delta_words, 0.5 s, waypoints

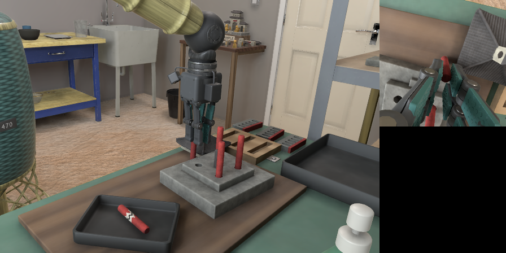R 34 295 724, 0 100 0, 75 0 67, 12. Camera 387, 2 36 93, 100 -5 0

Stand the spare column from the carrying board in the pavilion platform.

R right 2 up 57 near 19 tipaway 0 close 12
